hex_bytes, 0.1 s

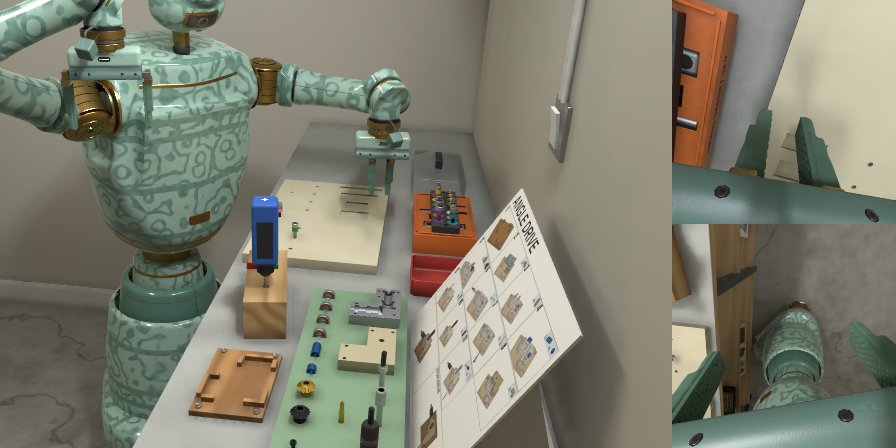R -366 319 1122, 0 100 0, -97 0 -23, 110. L 114 517 1372, 1 100 0, -100 1 1, 23. Base. Camera 631, 2 40 92, 100 -4 0

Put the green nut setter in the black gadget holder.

80080080080080080000087390D80E80C7FC82DCB1800800800
